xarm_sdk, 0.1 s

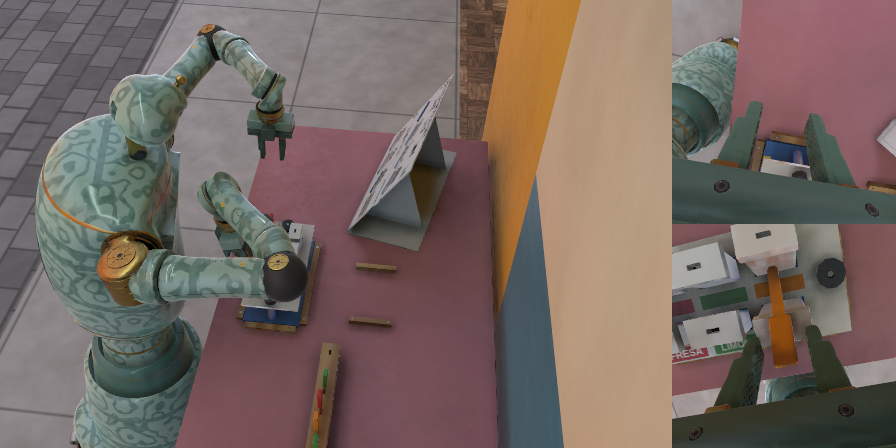R 320 -74 957, 25 -5 -97, -20 -98 0, 38. L 383 259 991, 0 0 -100, 98 -22 0, 38. Base. Camera 386 -1251 2244, 8 70 -71, 100 -10 1
right.set_servo_cartesian([320.3, -74.4, 957.1, -179.9, -14.8, -11.6])
right.set_gripper_position(294)
left.set_servo_cartesian([383.5, 259.2, 990.8, -179.8, 0.0, 77.4])
left.set_gripper_position(297)
base.move(0.0, 0.0, 0.0)

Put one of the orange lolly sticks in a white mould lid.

right.set_servo_cartesian([320.0, -74.8, 957.6, -179.9, -14.8, -11.6])
right.set_gripper_position(0)
left.set_servo_cartesian([383.5, 259.3, 990.7, -179.7, 0.0, 77.4])
